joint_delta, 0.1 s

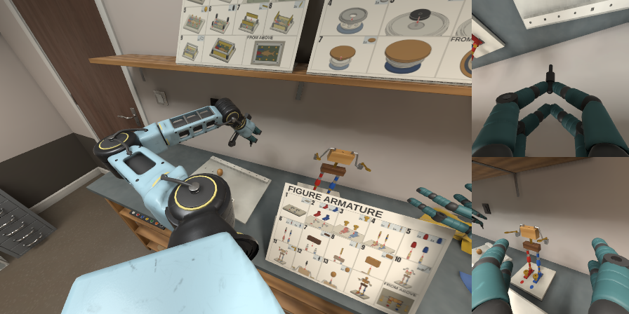R joints 68 -2 -53 41 -54 46 -167, 642 164 337, 21 98 -8, 98 -21 0, 112, tips 19 -66 131, 19 66 131, -19 66 131, -19 -66 131. L joints 95 132 -87 120 -105 55 110, 331 632 298, 60 36 -71, -49 87 2, 2, tips 18 8 130, 19 -9 130, -19 -5 130, -19 6 130. Torso joints 802. Base. Head 72 38. Camera 78 85 654, 24 75 -62, 95 -30 0

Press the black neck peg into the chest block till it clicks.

R502500499501499499503500t500500500i500500500m500500500r500500500 L497427569558480585600498t500487494i500522488m500519489r500481489 T498 B500500500
